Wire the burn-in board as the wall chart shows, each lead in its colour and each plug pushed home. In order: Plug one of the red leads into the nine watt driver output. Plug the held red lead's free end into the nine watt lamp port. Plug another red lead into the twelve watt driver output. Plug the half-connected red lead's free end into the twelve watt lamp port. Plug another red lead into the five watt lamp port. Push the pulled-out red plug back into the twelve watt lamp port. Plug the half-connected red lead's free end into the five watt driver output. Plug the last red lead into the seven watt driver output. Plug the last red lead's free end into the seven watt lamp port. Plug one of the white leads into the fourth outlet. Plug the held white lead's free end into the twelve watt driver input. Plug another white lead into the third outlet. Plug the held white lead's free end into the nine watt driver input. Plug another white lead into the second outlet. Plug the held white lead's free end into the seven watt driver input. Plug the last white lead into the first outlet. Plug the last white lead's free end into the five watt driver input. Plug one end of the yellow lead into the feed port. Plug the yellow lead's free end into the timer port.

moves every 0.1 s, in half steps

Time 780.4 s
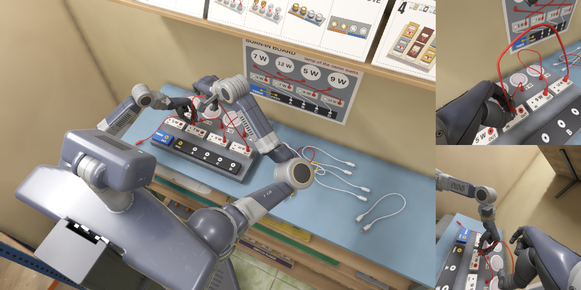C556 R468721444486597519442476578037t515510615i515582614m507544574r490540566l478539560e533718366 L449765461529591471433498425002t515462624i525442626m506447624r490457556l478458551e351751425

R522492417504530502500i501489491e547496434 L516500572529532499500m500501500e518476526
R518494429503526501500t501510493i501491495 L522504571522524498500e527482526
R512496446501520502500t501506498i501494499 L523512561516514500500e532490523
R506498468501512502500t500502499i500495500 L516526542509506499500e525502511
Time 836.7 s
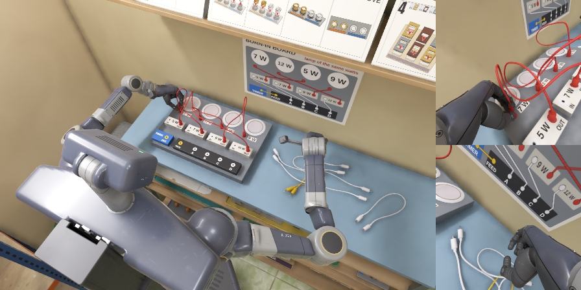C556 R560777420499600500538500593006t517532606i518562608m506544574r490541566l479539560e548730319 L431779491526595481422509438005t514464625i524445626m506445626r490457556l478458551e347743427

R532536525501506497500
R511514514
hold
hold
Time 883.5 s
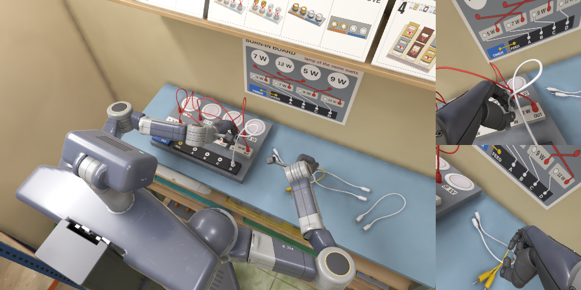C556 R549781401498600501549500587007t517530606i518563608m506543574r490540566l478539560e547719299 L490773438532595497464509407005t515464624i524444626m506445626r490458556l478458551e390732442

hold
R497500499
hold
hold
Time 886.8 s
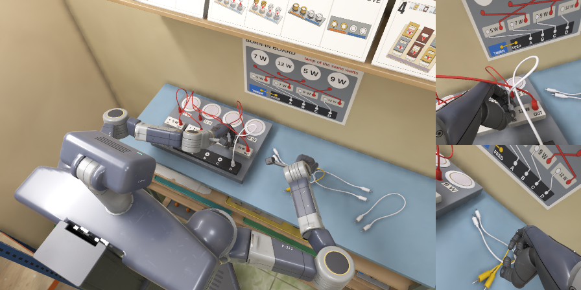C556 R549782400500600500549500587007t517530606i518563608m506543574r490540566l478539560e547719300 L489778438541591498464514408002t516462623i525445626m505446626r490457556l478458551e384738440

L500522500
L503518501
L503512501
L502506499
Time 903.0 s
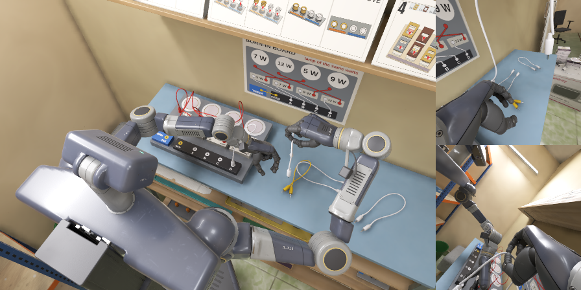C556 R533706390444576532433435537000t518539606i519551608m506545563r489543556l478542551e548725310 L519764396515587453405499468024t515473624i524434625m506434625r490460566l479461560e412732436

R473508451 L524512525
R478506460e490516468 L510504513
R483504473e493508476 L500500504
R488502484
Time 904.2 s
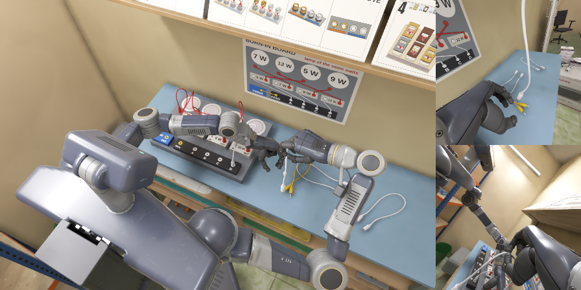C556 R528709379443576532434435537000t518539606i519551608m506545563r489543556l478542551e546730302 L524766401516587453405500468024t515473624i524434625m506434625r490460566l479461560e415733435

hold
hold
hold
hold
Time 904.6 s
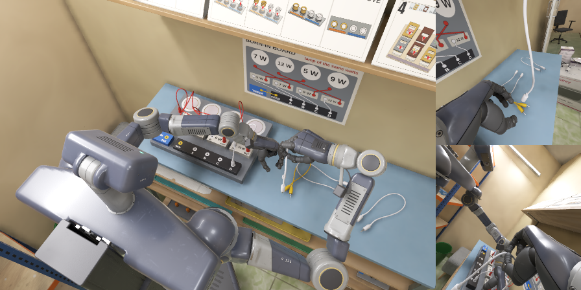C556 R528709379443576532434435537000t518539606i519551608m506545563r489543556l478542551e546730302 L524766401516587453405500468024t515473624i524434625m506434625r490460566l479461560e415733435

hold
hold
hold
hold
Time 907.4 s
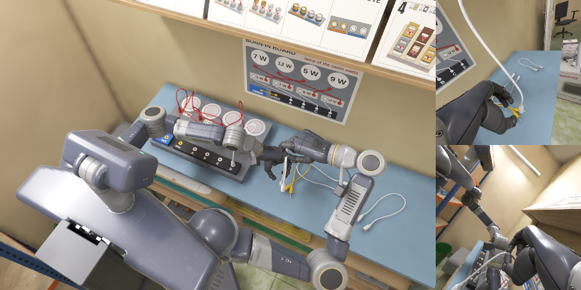C556 R528709379443576532434435537000t518539606i519551608m506545563r489543556l478542551e546730302 L529765392517593466405506469024t515473624i524434625m506434625r490460566l479461560e422728432

hold
L495502496498500501500t500499500
L494504490t501495499i500503500m500502500r500500499l500500499
L499502479t500498500i500502500r499500500l500501500e507498496
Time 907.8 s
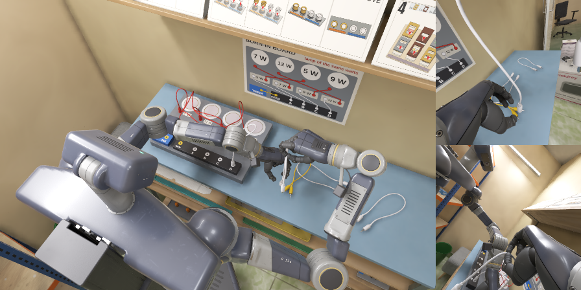C556 R528709379443576532434435537000t518539606i519551608m506545563r489543556l478542551e546730302 L528766391516592466405505469020t515470624i524435626m506435625r490460566l479461559e422729432

L505502474t500496499i500503499e516492492
L504502476t500501500i500500499
L501500483i500499500
L499498491i500499501r501500500
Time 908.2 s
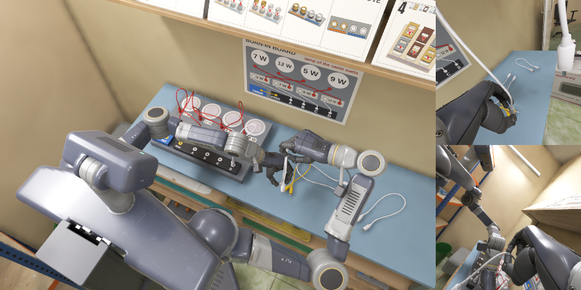C556 R528709379443576532434435537000t518539606i519551608m506545563r489543556l478542551e546730302 L530766386516593466405505469020t515470624i524436625m506436625r490460566l478461560e425728431

hold
hold
Lt500497500i500505499m500503500
Lt500496500i500506499m500504500
Li500505500m500504500
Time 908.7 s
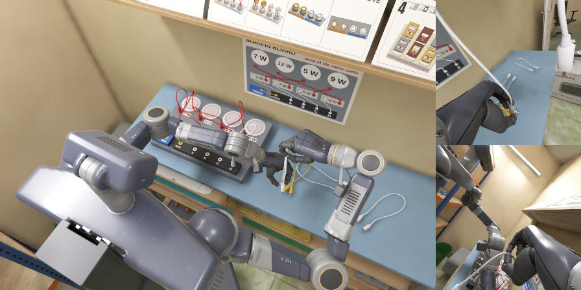C556 R528709379443576532433435537000t518539606i519551608m506545563r489543556l478542551e546730302 L530766386516593466405505469015t515469624i524440625m506438625r490460566l479461560e425728430

Lt500497500i500504500m500504500
Lt500497500i500504500m500504500
Lt500496500i500505500m500504500
Lt500501500i500499500m500505500
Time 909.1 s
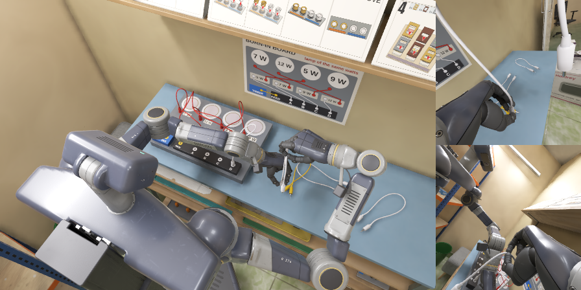C556 R528709379443576532434435537000t518539606i519551608m506545563r489543556l478542551e546730302 L530766386516592466405505469009t515467624i524443625m506442625r490460566l479461560e425728430

Li499499500m500505500
Lm500505500
Lt500496499i499503499m500500499
Lt501491498i499505498m500501498r500500498l500499498
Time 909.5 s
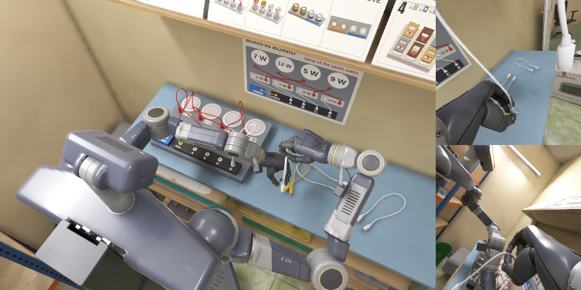C556 R528709379443576532434435537000t518539606i519551608m506545563r489543556l478542551e546730302 L530766386516592466405505469008t515468624i523442626m506448625r490460566l479461560e425728430

Lt500493499i500504499m500500499r500500497l501500497
Li500504499m500502499l501500497
Lt501493498i499505499r500500497l501499497
Lt502492498i499506498m500503499r500500497l501500497
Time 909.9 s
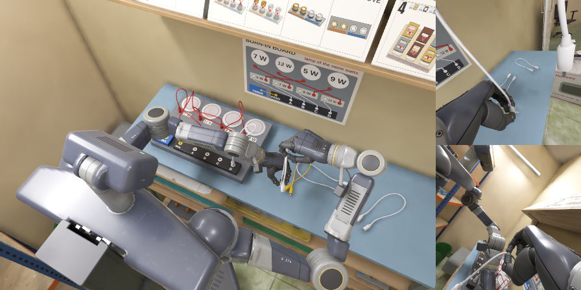C556 R528709379443576532434435537000t518539606i519551608m506545563r489543556l478542551e546730302 L530766386516593466405505469005t514465624i524443626m506447624r491460563l479461556e425728430

L495500499l500500498
R492506502 L484500500500498500500t502491498i499507498m500503499r499500497l500500498
R485518507 L468498501500496500500t502490497l500499498
R473534514 L439498504500492500500i498508497r500499497
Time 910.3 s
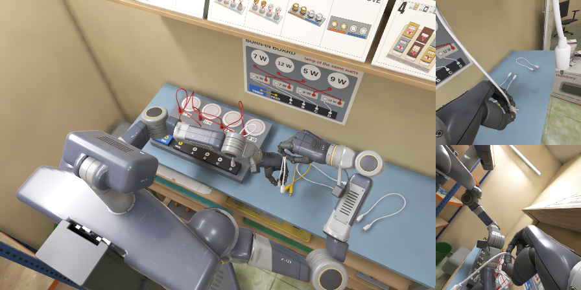C556 R527711380443576532434435537000t518539606i519551608m506545563r489543556l478542551e545732302 L526766386517592466406505467003t515464624i525443626m506449624r490460559l479460553e423729432

R462550523e488534500 L412500509503488501500t502490497i498510497r500499498l500499498e440508532
R449564531e483544503 L391500512504484500500t502489497e423506535
R438570537501500502500e479552508 L378498518504482500500t503488496i497511496m500502499r500499499l500499499e409510531
R429560541e482548513 L377500528505482501500m500502500e403512526
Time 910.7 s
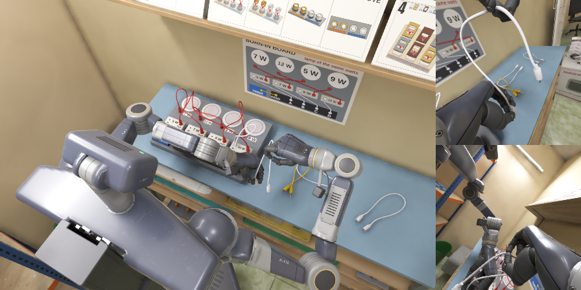C556 R516725387443576531434435537000t518539606i519551608m506545563r489543556l478542551e542742303 L504766390522593471410507456002t514463624i525443626m506450623r490459557l479459551e405731439

R424546544e485538518 L383500538504482502500t502487496i497509497m500503499r500499499l500499499e397510520
R425526543503502501500e492526521 L389500548504482502500r499499499e391506512
R431512537e496516524 L398500559505482501500e384500505
R440504529501500502500e500508523 L417500571505484501500e390494496
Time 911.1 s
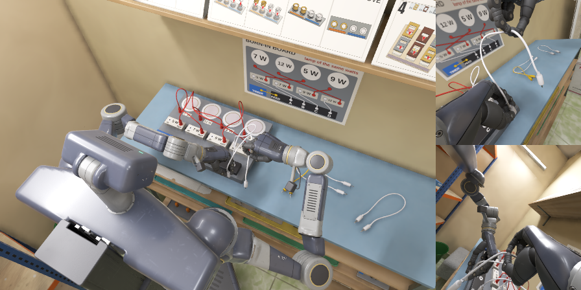C556 R500732396442575532434434537000t518539606i519551608m506545563r489543556l478542551e540748307 L480766401525594477418509444001t514463624i524442627m506451623r490458556l478458551e381733442

R453498523 L440500578504488502500e403490491
R468498517 L470504579501492502500e434488491
R480500510 L495508573501494502500
R490500503501500502500 L509518553
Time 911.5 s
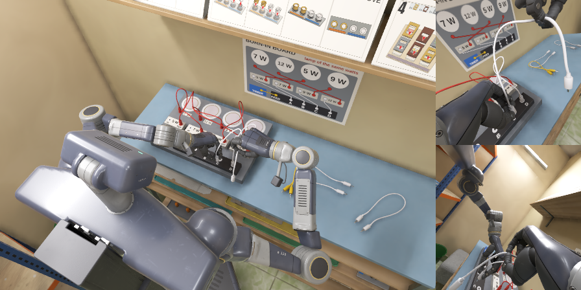C556 R493732400442575532435434536000t518539606i519551608m506545563r489543556l478542551e540748311 L472767416526595480422509439001t514463624i524442627m506451623r490458556l478458551e365731440

L512524532
L506524513
L501516502
L499508498
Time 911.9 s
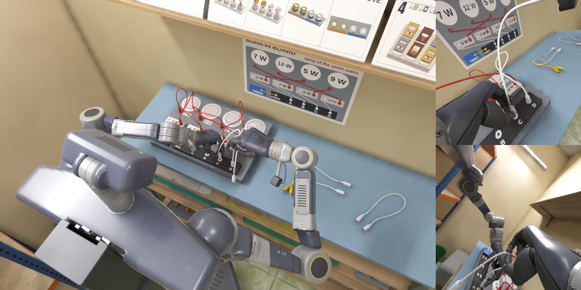C556 R492732401441574533435433536000t518539606i519551608m506545563r489543556l478542551e540749311 L474772423526595481422509438001t514463624i524442627m506451623r490458556l478458551e365734439

L499502498
hold
hold
hold
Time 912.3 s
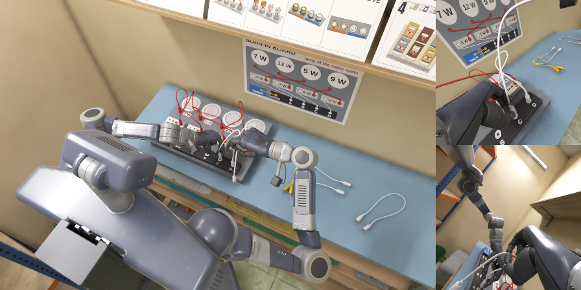C556 R492732401441574533435433536000t518539606i519551608m506545563r489543556l478542551e540749311 L474773423526595481422509438001t514463624i524442627m506451623r490458556l478458551e365734439

hold
R498498497
hold
R499498498
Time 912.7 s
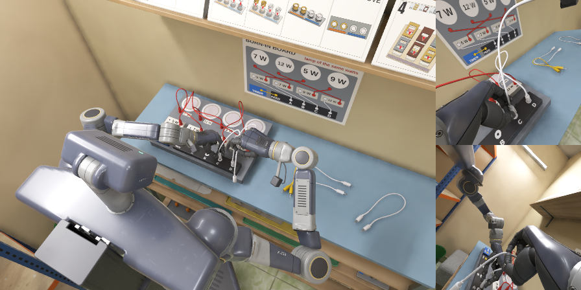C556 R492732401441574533435433536000t518539606i519551608m506545563r489543556l478542551e540749311 L474773423526595481422509438001t514463624i524442627m506451623r490458556l478458551e365734439

hold
hold
L496502500505500501500
L495506499511500503500
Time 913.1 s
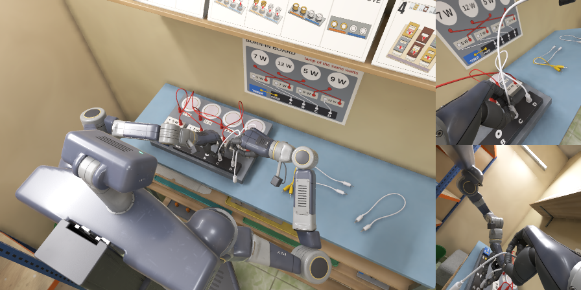C556 R492732401441574533435433536000t518539606i519551608m506545563r489543556l478542551e540749311 L474773423525595484422510438001t514463624i524442627m506451623r490458556l478458551e365734439

L495508499511500503500
L497510499
L497510499
L497510499e499502498
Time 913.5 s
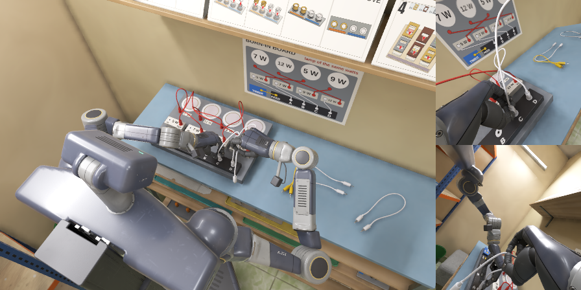C556 R492732401441574533435433536000t518539606i519551608m506545563r489543556l478542551e540749311 L474775423524596487422512439001t514462624i524442627m506451623r490458556l478458551e365735439

Le502500499
L497504499
hold
hold
L497506499t503485495i497512496m499503499r500499500
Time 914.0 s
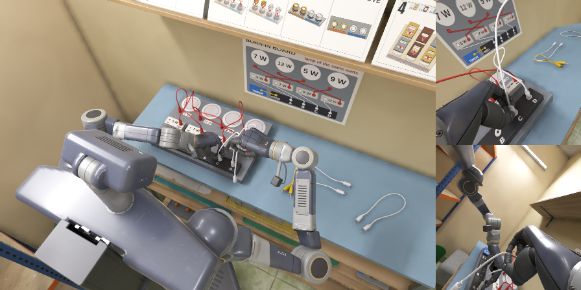C556 R492732401441574533435433536000t518539606i519551608m506545563r489543556l478542551e540749311 L474776423524596487422512439001t514462624i525442627m506451623r490458556l478458551e365735439

L496510498t503480492i497515494m499505497
L496512498m499505497
L497514499501498502500t504481492i496516494m500505497
L497514499
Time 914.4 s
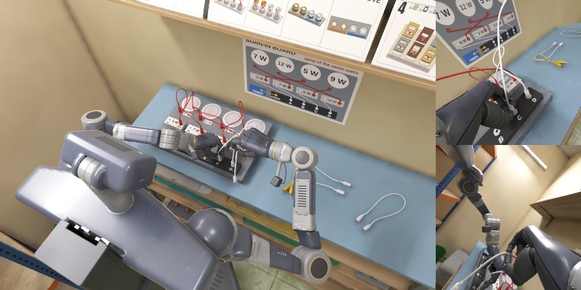C556 R492732401441574533435433536000t518539606i519551608m506545563r489543556l478542551e540749311 L474777423525596488422512439000t513460623i526443626m505452623r490457556l478458551e365736438

L497516499t505482493
L497518499
L497516499
L497516499
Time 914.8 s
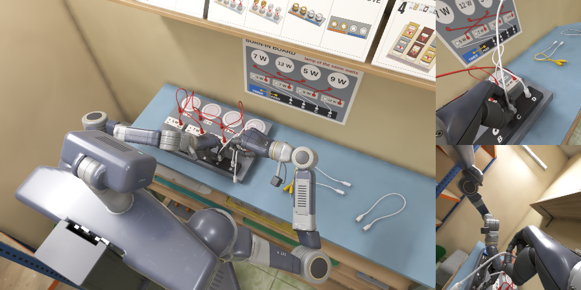C556 R492732401441574533435433536000t518539606i519551608m506545563r489543556l478542551e540749311 L474778423525596488422512438000t513460623i525442627m506452623r490457556l478458551e365737438

hold
hold
L499508498
L499502498t505483493i495517493e503492505
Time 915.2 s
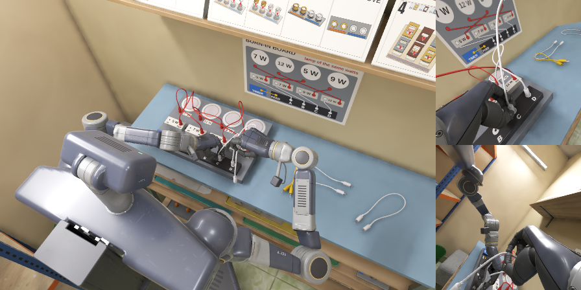C556 R492732401441574533435433536000t518539606i519551608m506545563r489543556l478542551e540749311 L473779423525596488422512438000t514460623i525442627m506452622r490457556l478458551e365737438

L499496498
hold
Lt504486495i497516495m499503499
Lt504488496i498514495m500502499
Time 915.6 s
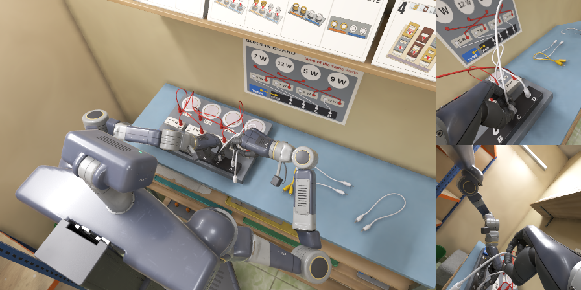C556 R492732401441574533435433536000t518539606i519551608m506545563r489543556l478542551e540749311 L474778423524596488422512438000t514461623i525442627m506453623r490457556l478458551e366736439

L497498499
Lt503491497i497511496m500502499
L499498498t501497499i498503499m500501500
Lt499500500i499499500m499499500
Lt500502500i499498500m500497500
L495494503t500503500i499497500m500496500
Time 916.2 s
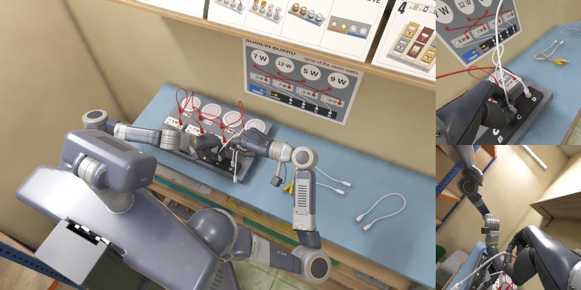C556 R492732401441574533435433536000t518539606i519551608m506545563r489543556l478542551e540749311 L474778423524596488422511438001t513462624i525440627m506452622r490457556l478458551e366736439

L484482519t501504500i499496500m500495501
L472470531t501511500i500489499m500484502r500502503l500502504
L469462519t501509500i499492498m500485502r500503504l500501503
R494498501500502500500 L473460498t501506501i499497499m500488502r500502506l501502505e475468501
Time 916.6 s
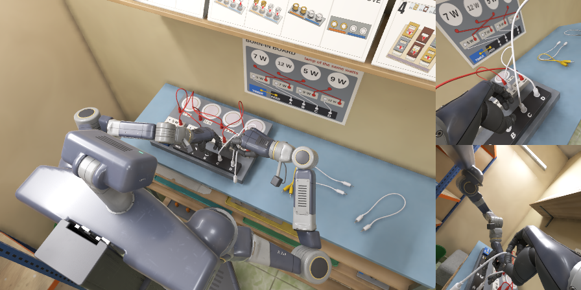C556 R492732401441574533435433536000t518539606i519551608m506545563r489543556l478542551e540749311 L469772427524596488422512438022t514471624i524431626m506438624r490459559l478460553e359731438

R487498506 L466470478497498499500l501501503e469480495
R480500510500504500500 L453482468493496497500i500502500e454498481
R467498520500508500500 L438482486487490494500r500500502l500500502e426502465
R455498530500510500500 L427476511479484492500r500500502e406494449
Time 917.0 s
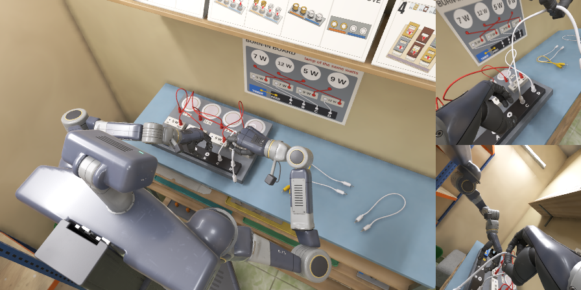C556 R489732403442574534437433538000t518539606i519551608m506545563r489543556l478542551e540749312 L461768423526595485424511436026t515473625i524432626m506433625r490460563l479461556e348729434

R442498540502512499500 L423472530473482490500t500501500i500501500r500500502l500500502
R433498547502514499500 L426472540473484490500r500500502
R424498553500514500500e513480548 L439476534479486492500l501500502
R424498555500516500500e517466555 L458484523485490495500
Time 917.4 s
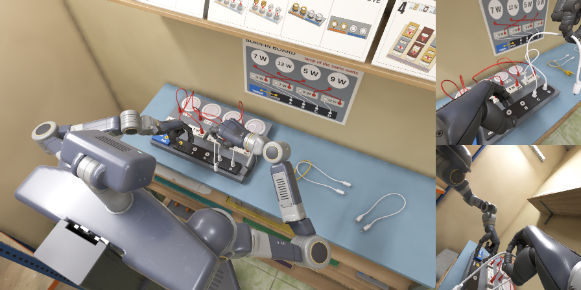C556 R474731415446574540440433545000t518539606i519551608m506545563r489543556l478542551e542746321 L443761430537588471435502424026t515474625i524433626m506433625r490460565l478461559e329727419

R430498551500516500500e515462556 L479492512492494498500
R438498544501514502500e511460554 L495496503497498499500
R451498534503512501500
R461498524502510499500
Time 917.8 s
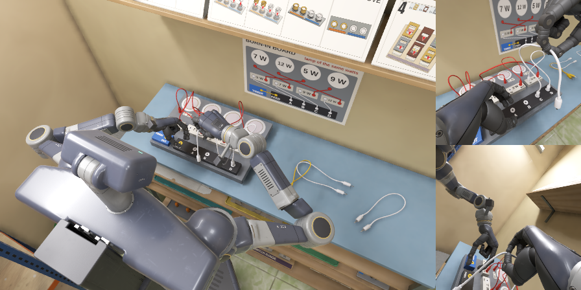C556 R461731424450574544445433550000t518539606i519551608m506545563r489543556l478542551e544737332 L441760432539587468437500423026t515474625i524433626m506433625r490460566l479461560e327727417

R472498515
R484498508501502502500
R495498503501502502500
hold
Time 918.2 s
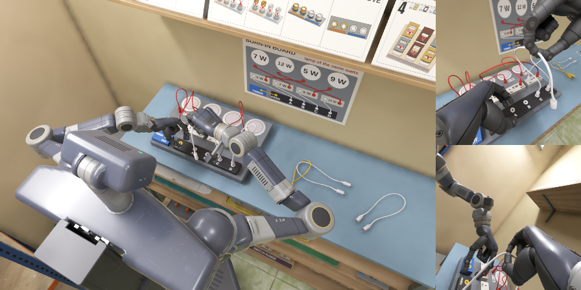C556 R456731428452574547447433552000t518539606i519551608m506545563r489543556l478542551e545734337 L441760432539587468437500423026t515474625i524433626m506433625r490460566l479461560e327727417

hold
L499500498
hold
hold
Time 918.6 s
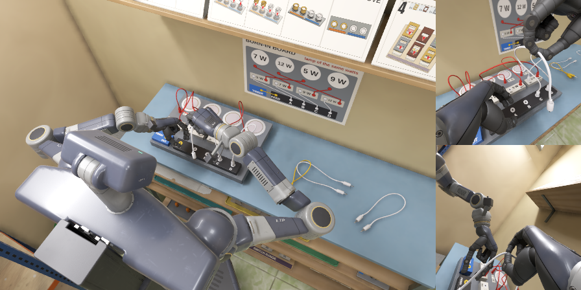C556 R456731428452574547447433552000t518539606i519551608m506545563r489543556l478542551e545734336 L441760432539587468437500423026t515474625i524433626m506433625r490460566l479461560e327727417

R501500497
L502500496
R501500497
hold
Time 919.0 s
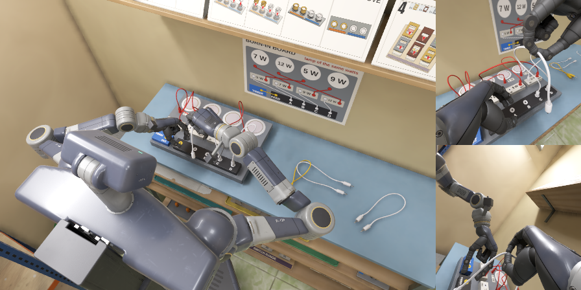C556 R456731428452574547447433552000t518539606i519551608m506545563r489543556l478542551e545734336 L441760432539587468437500423026t515474625i524433626m506433625r490460566l479461560e327727417

L499498498
hold
L498496489496500500500t500499500i500501500
L501490474486500504500
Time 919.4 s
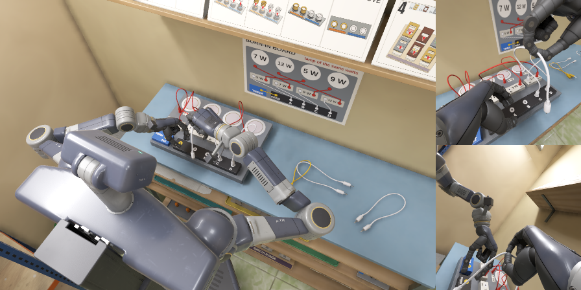C556 R456731428452574547447433552000t518539606i519551608m506545563r489543556l478542551e545734336 L441760432539587468437500423026t515474625i524433626m506433625r490460566l479461560e327727417

L510484459480500505500e514478524
L524482446477502505500e528480535
L530484449483502503500e534486538
L528490465491500501500e527490530
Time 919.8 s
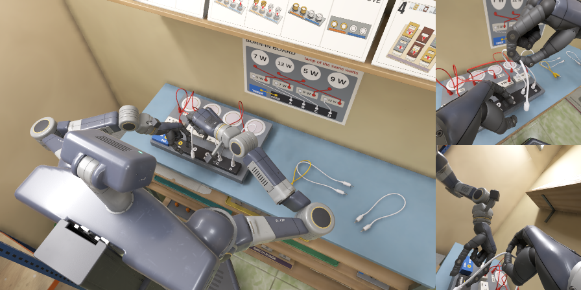C556 R456731428452574547447433552000t518539606i519551608m506545563r489543556l478542551e545734336 L445756421535582454436485424025t515473625i524434626m506433625r490460566l479461560e332723423

L516496481497500499500
L507498491
hold
hold
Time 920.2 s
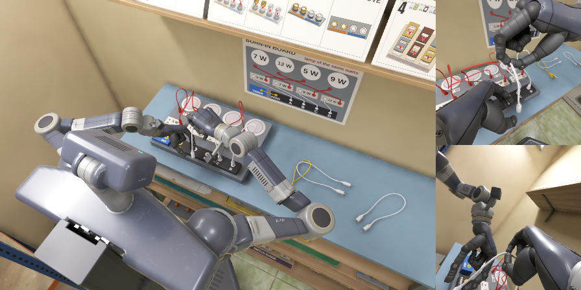C556 R456731428452574547447433552000t518539606i519551608m506545563r489543556l478542551e545734336 L448756418535581453436484424025t515473625i524434626m506433625r490460566l479461560e334722426

hold
L502500499501500502500t500496499i500502499m500502499
L507500496502500503500t501492498i500504499m500504499r500500499l500500499
L513498490t500497500i500502500m500501500r501500500l500501500
